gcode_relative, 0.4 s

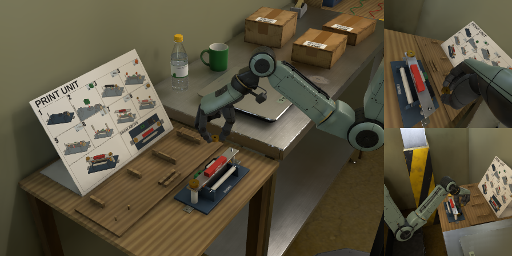R 531 -185 72, 1 -1 -100, 98 -22 1, 19, tips 19 37 148, 31 74 149, 8 75 150, -13 51 68. Base. Camera 815 840 813, -17 -81 -56, -98 22 -2

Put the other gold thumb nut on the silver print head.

G91 G1 X-37.5 Y19.5 Z-8.7 A-0.1 B-0.2 C4.8 S4.1
M100 (middle) -0.7 -0.9 -0.9
